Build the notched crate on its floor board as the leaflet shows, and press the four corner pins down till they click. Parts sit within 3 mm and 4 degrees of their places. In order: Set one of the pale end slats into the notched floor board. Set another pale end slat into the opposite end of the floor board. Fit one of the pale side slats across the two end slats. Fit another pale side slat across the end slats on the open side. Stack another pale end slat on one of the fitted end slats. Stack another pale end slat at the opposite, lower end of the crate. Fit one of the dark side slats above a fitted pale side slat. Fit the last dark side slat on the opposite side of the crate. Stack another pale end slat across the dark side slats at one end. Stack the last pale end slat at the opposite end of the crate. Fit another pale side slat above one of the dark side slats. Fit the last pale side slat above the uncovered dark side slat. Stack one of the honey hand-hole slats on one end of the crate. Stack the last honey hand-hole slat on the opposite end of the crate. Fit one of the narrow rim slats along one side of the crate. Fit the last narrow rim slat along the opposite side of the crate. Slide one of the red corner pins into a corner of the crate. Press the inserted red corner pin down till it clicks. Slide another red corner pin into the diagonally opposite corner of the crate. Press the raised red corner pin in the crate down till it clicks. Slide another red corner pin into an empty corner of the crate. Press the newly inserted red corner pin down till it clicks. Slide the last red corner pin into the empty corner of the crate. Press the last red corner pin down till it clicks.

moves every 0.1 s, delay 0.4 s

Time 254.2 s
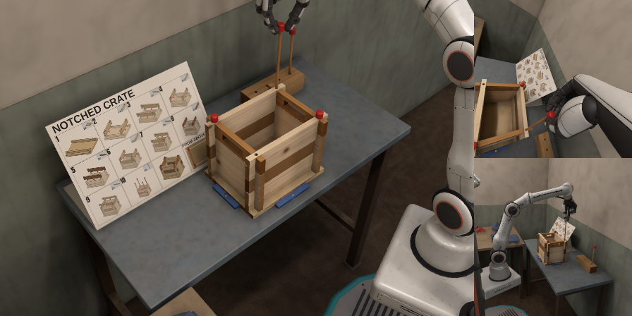C546 R528676538498600500400498500010t522551676i534583678m509582678r486560580l469559572e618646462

R501514500t501517494i498490496m499492496l500500501
R501523501t501519494m499491496
R501527501i498489497
R500532501499500500500i498489497l501500500
R501535501
R501536501
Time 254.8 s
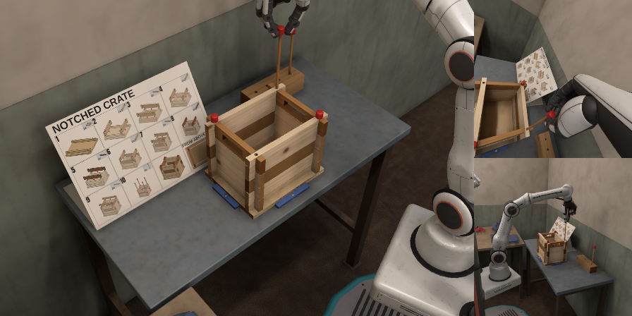C546 R528679538498600500400498500009t522551676i534582678m508581677r486560580l469559572e618645461

R501534500500500500500
R501532500
R500530500
R500526499
R501522499
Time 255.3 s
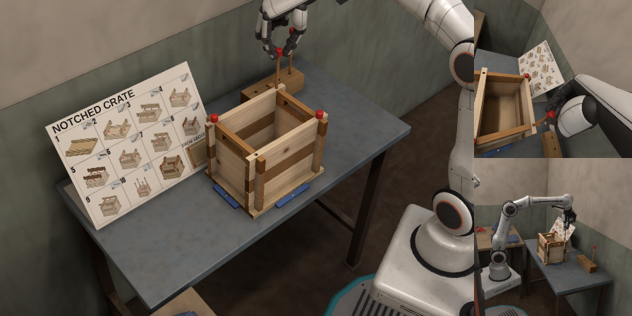C546 R528697539498600499400498500009t521551676i534582678m508580677r486561580l469560573e620645459

R501516500
R501511500
R501507499
R501504499t501514496i498492497m500495498
R501502500t500505499i499497499m500498499
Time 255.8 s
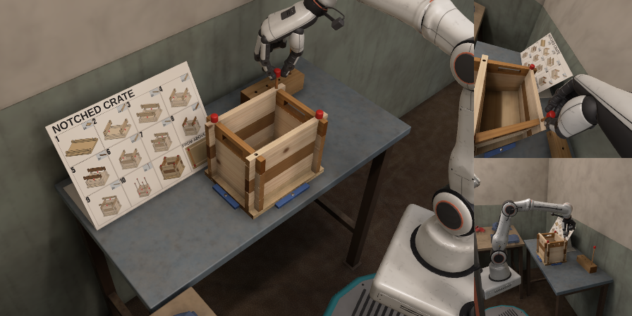C546 R528713539499600499400499500009t521551676i534582678m508580677r486561580l469560573e620645459

Rt500499500i500501500m500501500
Rt500499500i500501500m500501500
Rt500498500i500502500m500502500
Rt500498500i500502500m500502500
Rt500495500i500506500m500506500r500499502l500499502
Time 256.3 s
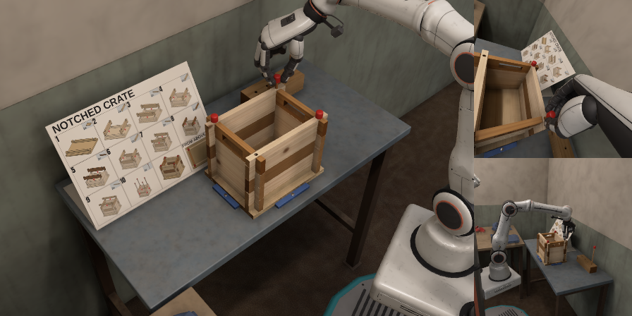C546 R528717539499600499400499500009t521551676i534582678m508581677r486561580l469560573e620645459

Rt500493500i500508500m500509500r500498506l500500504
Rr500499505l500498505
Ri500503500r500498509l501497508
Rm501501501l502497505
Rm501500500r500499506l501498504
R501498499l501500502
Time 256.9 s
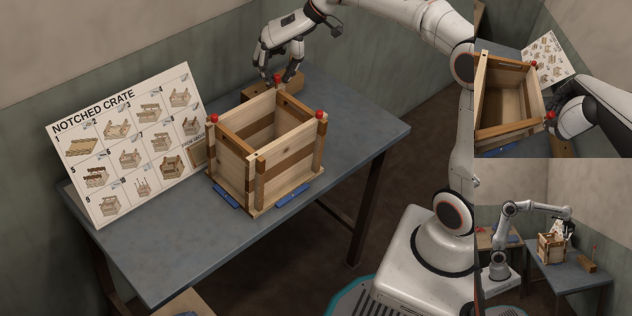C546 R528717539499600499400499500023t521544677i534590678m508588677r486559583l468559575e620645459

R501491499501500501500r500500502l500500502
R501483499501500503500i500499500
R498476498502500506500
R494474497503499508500l501500501
R490482496504499510500
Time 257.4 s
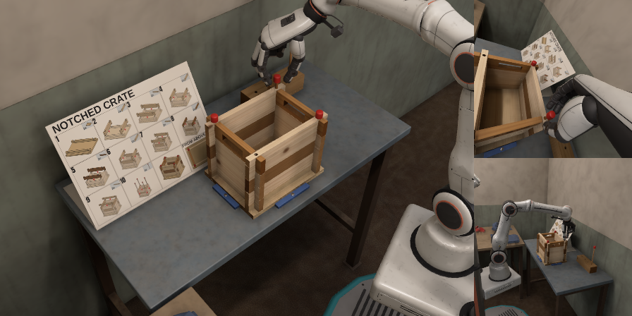C546 R528717539499600499400499500030t521541677i534593678m509592678r486557592l470555583e620645459

R488494497504500511500
R491501498503500509500
R496503499502500505500
R499502499
hold
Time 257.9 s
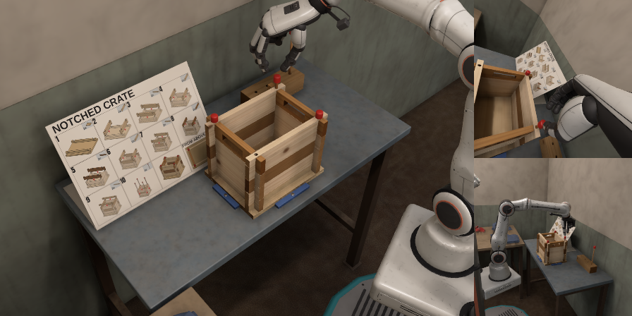C546 R525706539487599504401487499029t521541677i534592678m509592678r486557594l470555585e623643455

hold
hold
R501500500
R501502499
R500505499
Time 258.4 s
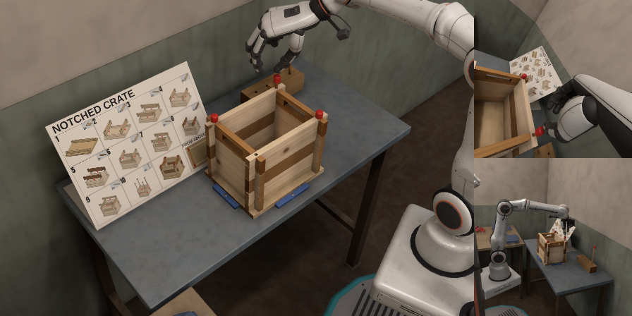C546 R522707538479597507402479498029t521541677i534592678m509592678r486557594l470555585e624643453

R500505499
R501505500
R501505500
R501505500t500499500
R500506500
R500507500
R500509499t500497501
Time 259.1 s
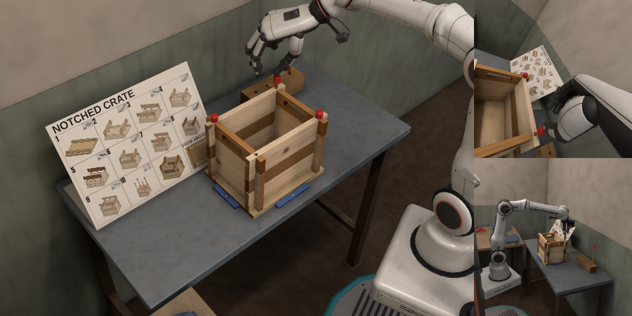C546 R522709538479597507402479498029t521542677i534592678m509592678r486557594l470555585e624643453

R501508499t500496501
R501508500
R501507501t500495501
R500508500
R500509500t500494501
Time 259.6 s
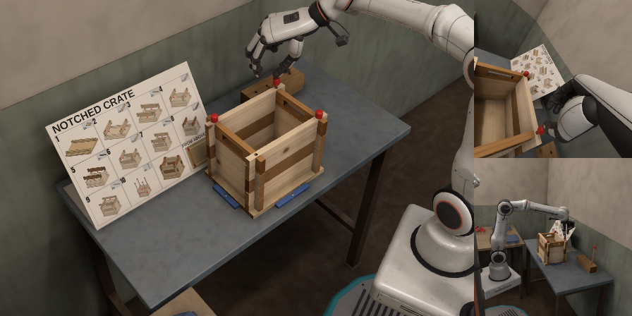C546 R522712538479597507402479498027t521543676i534592678m509592678r486557594l470555585e624643453

R500511500
R501511500500500501500t500494501
R501510499t500493502
R500512500t500492502
R499514500
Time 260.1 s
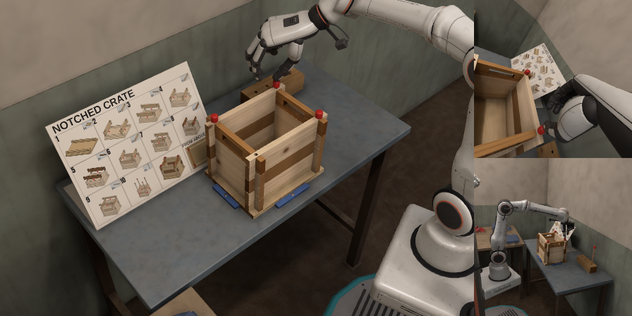C546 R522714538479597507402479498027t521543676i534592678m509592678r486557594l470555585e624643454

R500517501t500489503
R500519501t501488503
R499500500500500500500t501485504
Rt501482504
Rt501486502
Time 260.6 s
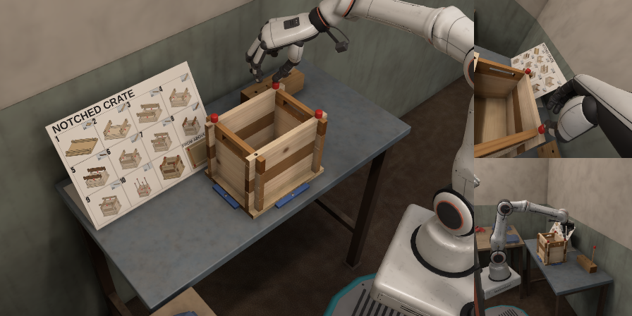C546 R522715538478597508402478498025t521546675i534592678m509592678r486557594l470555585e624643453

Rt500491501
Rt500492501
Rt500494501
R502503501
R502493500t500495501
R502481502t500496501
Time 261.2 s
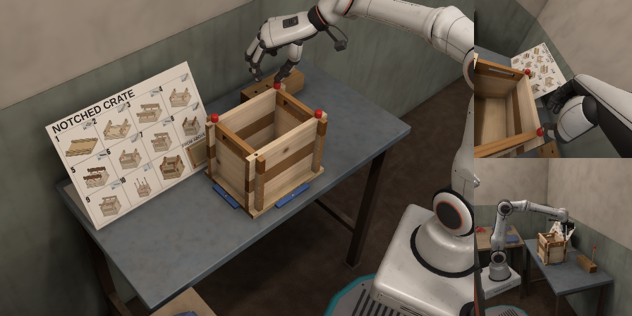C546 R522714538479597508402479498033t522537677i534592678m509592678r486557594l470555585e624643453

R505476514499505500500t500503499
R510481530498510498500t500507498
R514490544497515496500t500507499
R516497552497518495500t500505499i500497499m500498500
R518501556498519495500m500499500
R519502557498519496500t500508498i499494499m500496499r500500498l500500498
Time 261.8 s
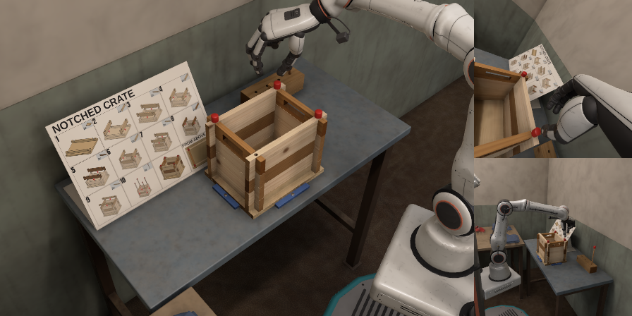C546 R523708541479597508402479501036t522534678i534592678m509592678r486557594l470555585e624643453

R518502556497519496500t499500500i500501500m500501500r500499500l501500500
R518503557497519496500t500506499i500498500m500497499r500500499l500500499
R518505557497519496500t500498501i500502501m500500501r500500501l500500501
R518505556497519497500t500502500i500499500m500499500
R517506550498517497500t500498501i500501500m500501501
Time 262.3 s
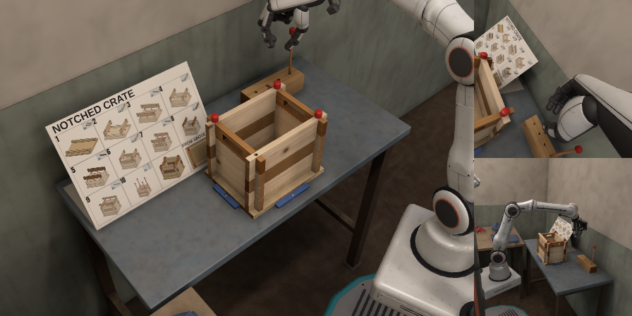C546 R532706568490599506406488533024t522543676i534588677m509590677r486557593l470555584e619647466

R514507541499514498500i500501500
R508509525500509499500
R504512510500505499500
R500508501
hold
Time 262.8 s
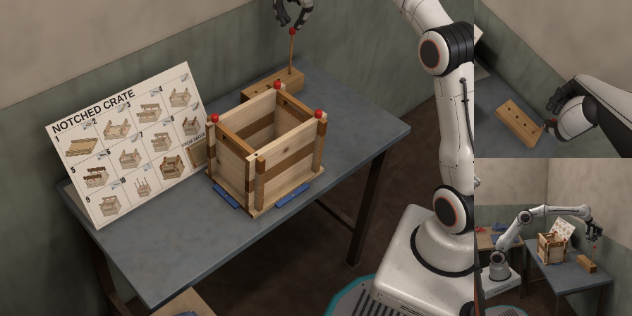C546 R541709598498600499423499563022t522545676i534588678m509589678r486557594l470555584e613657487

R500499499
hold
hold
R500501498
R500504497501500500500
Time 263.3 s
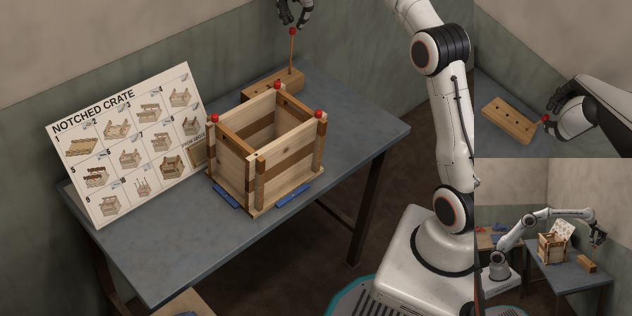C546 R544714605499600498429501570024t522544677i533589678m509589678r486557594l470555585e611661492

R500508498
R501510499
R501513499
R501512499t500503500i500498500m500497500
R501508499t500505500i500495500m500495500
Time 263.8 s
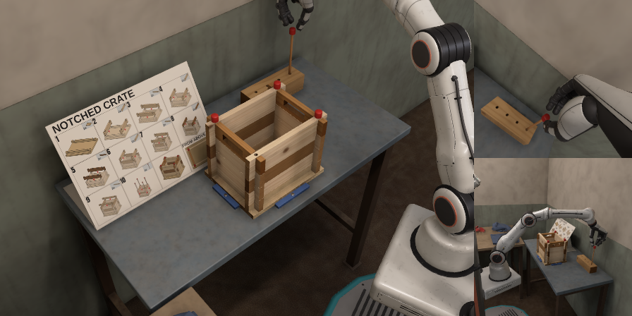C546 R544715605499600499429500570024t522544677i533589678m509589678r486557594l470555585e611660491

R501503499t500505500m500495500
Rt500505500i500495500m500494500
R500499499t500505500i500495500m500494500
Rt499500500i500498500m500499500
Rt500504498i500499499m500499498
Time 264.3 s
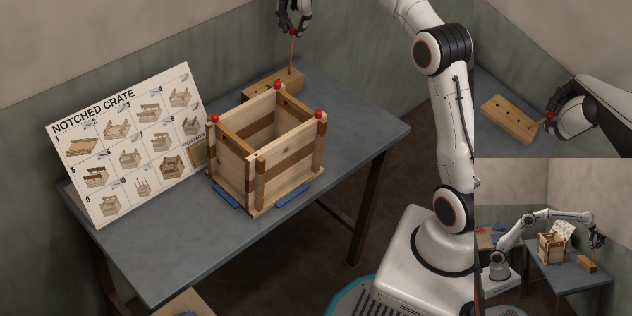C546 R544721605499600499429500570019t522547677i534587678m509587678r486557594l470555585e612660490

Rt501509497i499498499m500497498r500501496l501501497
Rt501511497i499496499m499495498r500500496l501501496
Ri499496498r500500496
Ri499495498r500500496l501501496
Rr500500496
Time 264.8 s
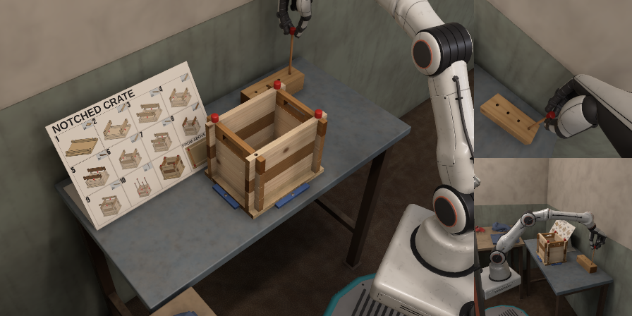C546 R544722605499600499429500570013t521549677i534583678m509583678r486557594l470555585e611660490

Rr500501496l500501497
R501498498r499501496l500501497
hold
Rr500501496l500501497
hold
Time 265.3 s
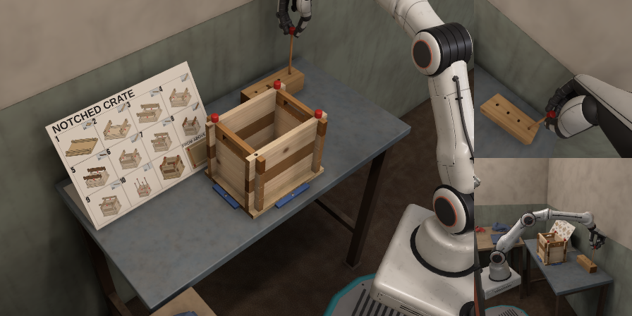C546 R544722605499600499429500570010t522551676i534583678m508581678r486557587l470557578e611660490

Ri499494498r500501497l500501497
Rr499502498
R500492498
R500480498
R501467498
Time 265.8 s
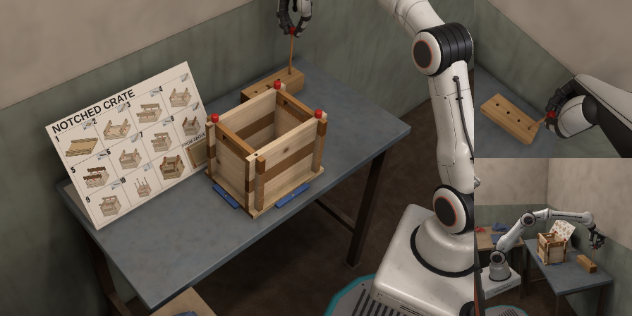C546 R544722605499600499429500570010t522551676i534583678m508581678r486559581l469559574e612660490

R501456498
R500449496500498500500
R499443490500494500500
R497444480500492500500
R494449469500491500500
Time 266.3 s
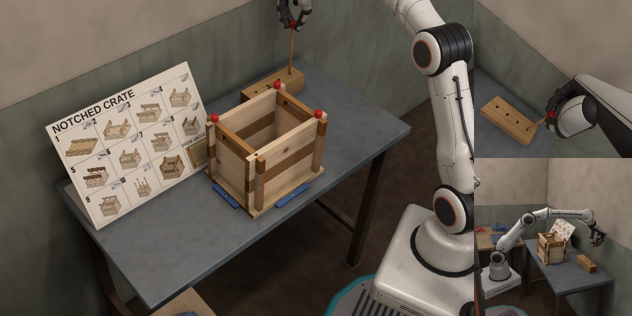C546 R544714605499600499429500570010t522551676i534583678m508581678r486560580l469560572e611660490

R491455460500491500500
R490460453500491500500
R489465448500491500500
R488471445499491500500
R488476445499491500500
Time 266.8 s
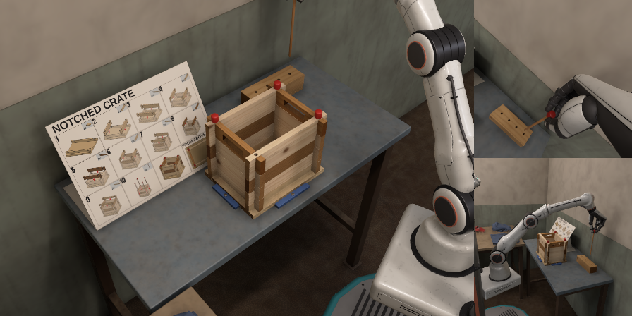C546 R542686598499600500422499563010t522551676i534583678m508581678r486560580l469560572e610663493

R488480443499491501500
R488483442499491501500
R487485441499491500500
R487487441499491500500
R487490441499491501500
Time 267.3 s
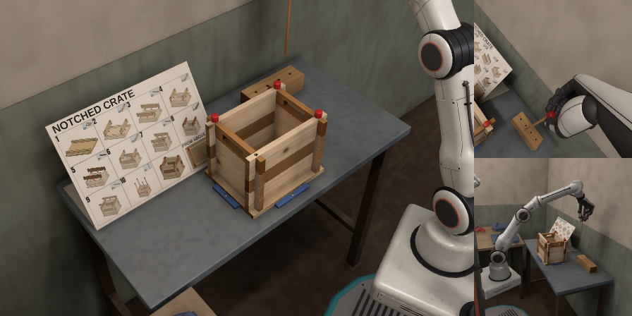C546 R536668571499600501413498549010t522551676i534583678m508581678r486560580l469560572e612653478

R487491440499491501500
R488493441500491500500
R487495441499491500500
R487497441499491501500
R487499441499491501500
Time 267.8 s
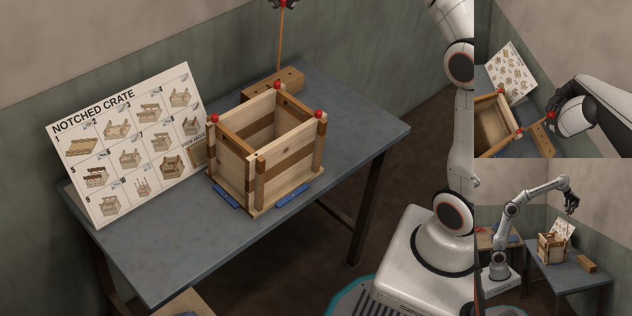C546 R528661540497600501406497534010t522551676i534583678m508581678r486560580l469560572e618645459

R488500441499491501500
R487502442499491501500
R487505442499491501500
R488509447499491501500
R490513454499492501500
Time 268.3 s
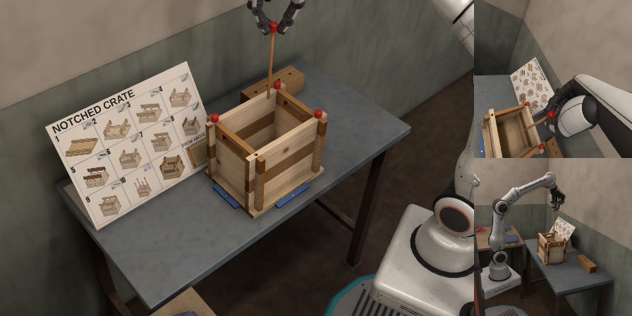C546 R521659507497600501402497518010t522551676i534583678m508581678r486560580l469560572e627642445

R492516467498495501500
R496516483498497501500
R499513495
R501506500
R501501501500500500500
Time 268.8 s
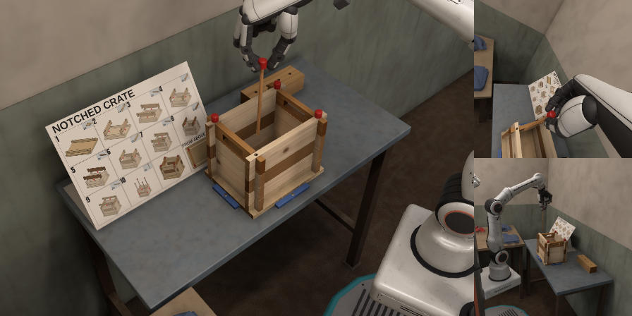C546 R515662480496600501400496503010t522551676i534583678m508581678r486560580l469560572e635642439

hold
hold
hold
hold
R501500501
